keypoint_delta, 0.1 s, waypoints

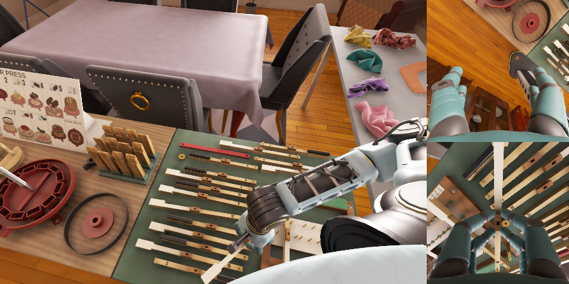R 104 622 147, 0 100 0, -64 0 77, 7, tips 19 -11 131, 19 12 131, -19 11 131, -19 -11 131. L -489 358 18, 0 100 0, 91 0 41, 112, tips 19 66 131, 19 -66 131, -19 -66 131, -19 66 131. Base. Camera 729, 0 79 61, 100 0 0

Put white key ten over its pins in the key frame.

R630499537501500512500500489t500506498i500490496m500491496r500509497 L501500499499500501499500501 B500500500
